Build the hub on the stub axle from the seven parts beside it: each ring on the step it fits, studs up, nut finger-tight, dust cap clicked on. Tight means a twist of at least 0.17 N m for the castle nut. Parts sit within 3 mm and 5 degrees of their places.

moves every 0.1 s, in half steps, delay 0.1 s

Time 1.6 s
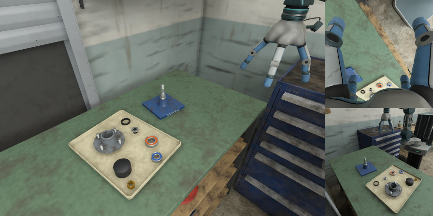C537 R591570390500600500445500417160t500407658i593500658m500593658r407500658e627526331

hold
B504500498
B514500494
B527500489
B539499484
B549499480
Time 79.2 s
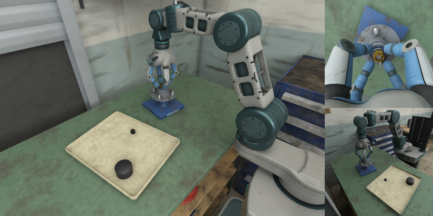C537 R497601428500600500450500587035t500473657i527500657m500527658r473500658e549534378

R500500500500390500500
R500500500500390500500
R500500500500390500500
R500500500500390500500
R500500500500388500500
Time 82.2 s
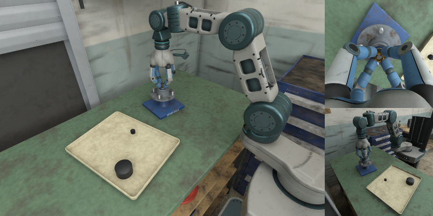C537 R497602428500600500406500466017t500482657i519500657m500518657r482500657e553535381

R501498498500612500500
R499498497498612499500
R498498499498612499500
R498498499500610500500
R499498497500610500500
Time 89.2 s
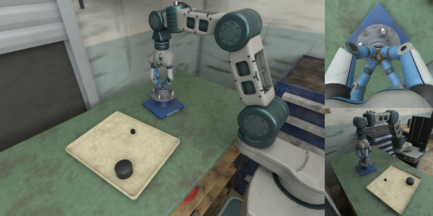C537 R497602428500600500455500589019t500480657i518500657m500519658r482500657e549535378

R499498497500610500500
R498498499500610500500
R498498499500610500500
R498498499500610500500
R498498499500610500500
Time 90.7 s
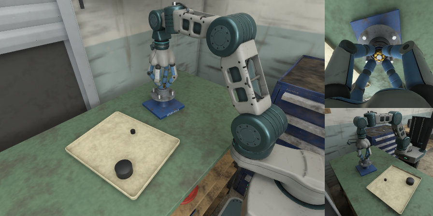C537 R497602428500600500598500482032t500474657i524500657m500525657r475500657e544536373

R500500500500390500500i501500500
R502500501500392500500
R502500501500392500500
R500500500500392500500
R500500500500392500500
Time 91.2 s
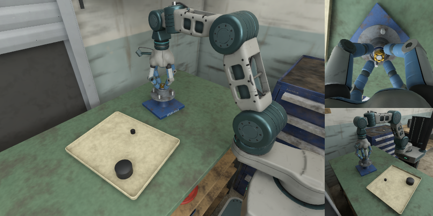C537 R497602428500600500568500573035t500473658i527500657m500527658r473500657e546535375

R500500500500392500500
R500500500500392500500
R500500500498390499500
R500500500498390499500
R502500501500392500500
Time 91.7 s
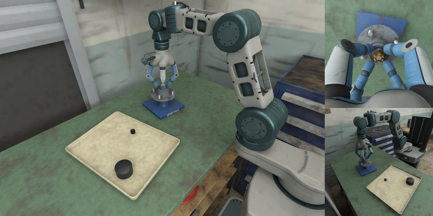C537 R497602428500600500474500597035t500473658i527500657m500527658r473500657e549535377

R502500501500392500500
R500500500500392500500
R497500501500392500500
R500500500500392500500
R500500500500392500500
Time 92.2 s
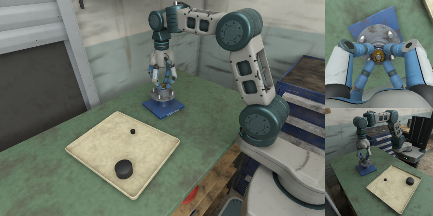C537 R497602428500600500405500530035t500473658i527500657m500527658r473500657e551535380

R500500500500392500500
R500498500500392500500
R500498500500392500500
R500500500500392500500
R500500500500392500500
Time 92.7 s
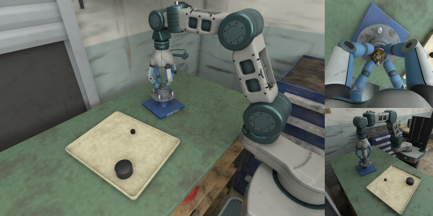C537 R497602428500600500424500435035t500473658i527500657m500527658r473500657e553535382

R500500500500392500500
R500500500500392500500
R500500500500400500500t500505500i496500501m500495500r504500501
R502502501500436500500
R500506500500476500500t500506500i496500500m500495500r505500500
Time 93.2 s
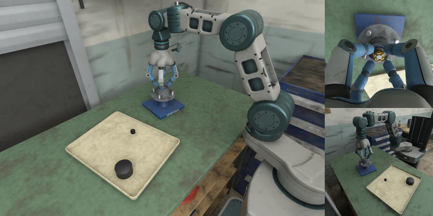C537 R497602428500600500508500400031t500475658i525500657m500525658r475500658e555536385

Rt500506500i494500500m500495500r506500500
Rt500506500i494500500m500495500r506500500
Rt500501500i495500500m500495500r506500500
R501500498i500500499m500500499r506500499
R501500498500508500500t500509496i490500495m500490495r510500495
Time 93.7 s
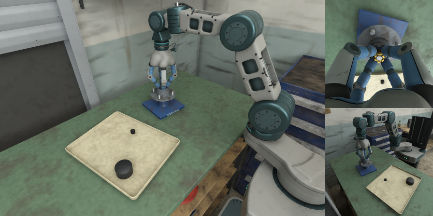C537 R497602428500600500512500401021t500480659i520500659m500520658r481500659e555536385

R500500500500542500500t500519490i475500486m500476486r523500486
R500500500500578500500t500526485i464500477m500466478r534500477
R501500498500598500500t500529481i460500470m500461471r539500470
R501498498500602500500t500528482m500462472
R501498498500602500500
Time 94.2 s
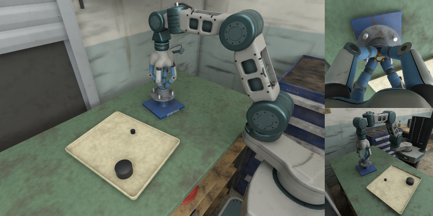C537 R497603428500600500455500410016t500482657i518500657m500518657r483500657e554536383

R501498498500602500500i461500471
R501498498500602500500
R499498497500602500500
R499498497500600500500
R499498497500600500500
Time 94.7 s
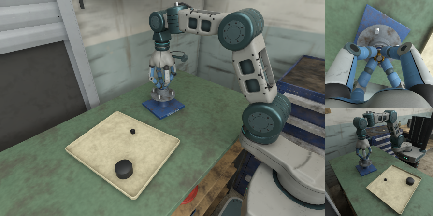C537 R498603428500600500401500484016t500482657i518500657m500518657r483500657e552535380

R499498497500602500500
R498498499500602500500
R498498499500602500500
R498498499500598500500
R498498499500586500500
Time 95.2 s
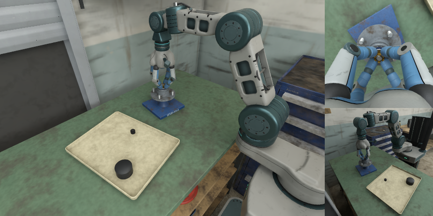C537 R498603428500600500429500570016t500482657i518500657m500518657r483500657e550535378

R498496499500572500500
R498496499500564500500
R498496499500562500500
R498496499500564500500
R498496499502564501500
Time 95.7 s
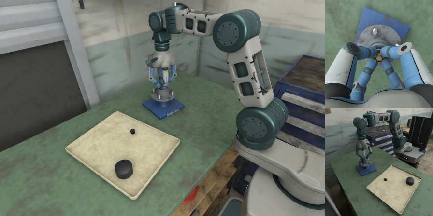C537 R498603428501600500486500599016t500482657i518500657m500518657r483500657e548535377

R498496499502564501500
R498496499500564500500t500527483i461499471r539499469
R498496499500562500500
R498496499500562500500
R498496499501564503500
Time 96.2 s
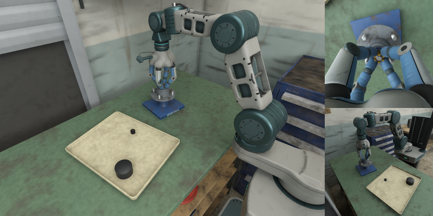C537 R498603428501600500543500590016t500483657i518500657m500518657r483500657e546535375

R497496501502564501500
R497496501500564500500
R497496501500562500500
R500496500502548501500
R500496500502532501500
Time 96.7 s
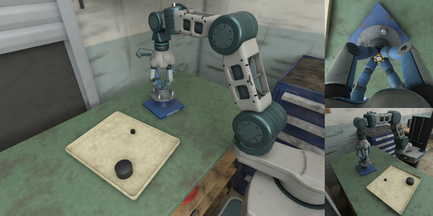C537 R497603428501600500585500553016t500483657i518500657m500518657r483500657e545535374

R500496500500524500500
R500500500500492500500
R500500500500482500500
hold
hold
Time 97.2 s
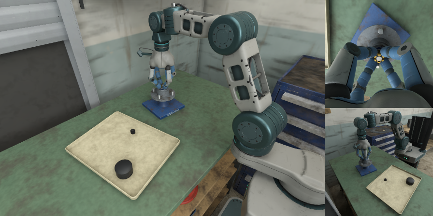C537 R497603428501600500587500550016t500483657i518500657m500518657r483500657e545535374

hold
R500500500500510500500
R500500500500522500500
R500500500499526502500t500525486i463499474m501465476r537499472
R500500500499526502500t500525485i462499472m501464474r538499470
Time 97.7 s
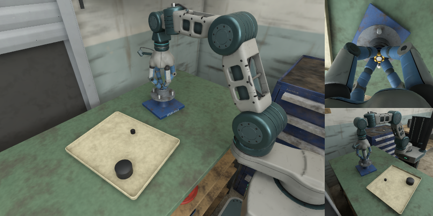C537 R497603428500600500592500539016t500483657i518500657m500518657r483500657e545535373

R500500500500518500500t500526484i461499471m501462473r540499469
Ri460499470r540499468
hold
Ri461499471m501462473r540499468
Ri461499471m501462473r540499468
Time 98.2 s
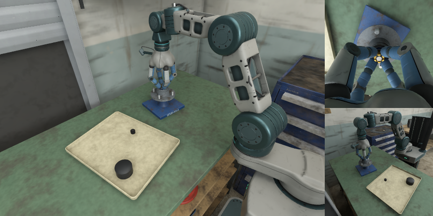C537 R497603428500600500595500533016t500483657i518500657m500518657r483500657e545536373

R500498500t500519490i470499482m501472483r530499480
Rt500506497i491500496m500491496r510500495
R500496500t500499500i501500500m500501500r499500500
Rt500497500i503500500m500503500r497500500
Rt500495499i505500499m500505499r494500499
Rt500484499i516500499m500516499r483500499
